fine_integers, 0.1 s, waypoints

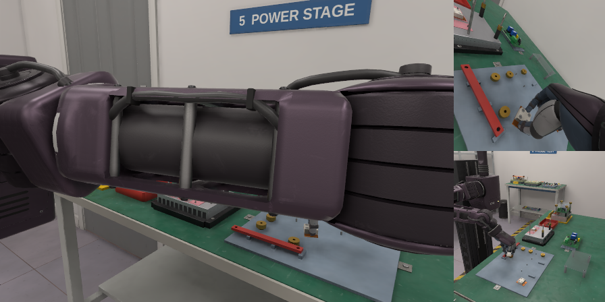R 457 -324 55, 0 0 -100, 93 37 0, 9, tips 13 25 104, 14 55 105, 5 38 53, -8 35 48, -18 34 43. Base. Camera -59 -476 324, 80 55 -24, 57 -82 2
45666,-32365,5515,-17618,-26005,-51,866,1268,2486,10439,1358,5469,10506,526,3755,5316,-791,3496,4789,-1794,3407,4325,0,0,0

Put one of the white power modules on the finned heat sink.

45146,-23670,10190,-18765,-25191,-55,0,1358,3562,10158,1481,4406,10209,525,3707,5375,-799,3461,4821,-1764,3359,4353,36,72,-2
